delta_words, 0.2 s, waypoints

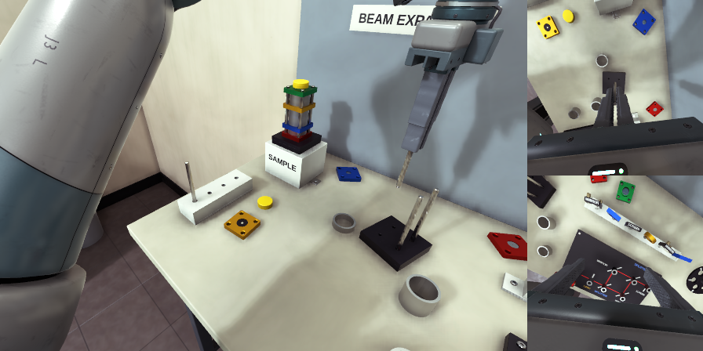R 464 157 52, 0 100 0, 92 0 -39, 128. L 239 187 364, 0 100 0, 77 0 64, 7. Base. Head 23 35. Camera 396, 0 57 82, 100 0 0

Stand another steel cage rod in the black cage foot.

R right 0 L right 20 down 35 near 4 ccw 10 close 7 B500500500
